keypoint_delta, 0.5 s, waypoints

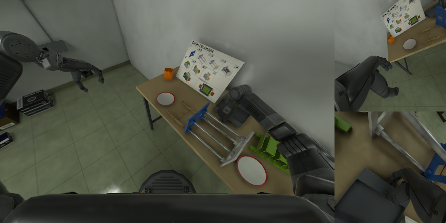R 387 606 406, 42 82 38, -61 57 -55, 19, tips 15 29 124, 24 64 125, 6 63 125, -10 40 66, -21 39 60. L -336 336 398, 0 100 0, -57 0 -82, 61, tips 15 -8 124, 23 -85 125, 6 -84 125, -10 -40 66, -22 -39 59. Base. Head 0 52. Camera 628, 0 81 59, 100 0 0

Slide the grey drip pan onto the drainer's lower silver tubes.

R501502500495505496507494506t500502500i500492500m500492500r500500500l500500500 L500500500498500497503500504t500501500i500499500m500500500r500500500l500500500 E500499
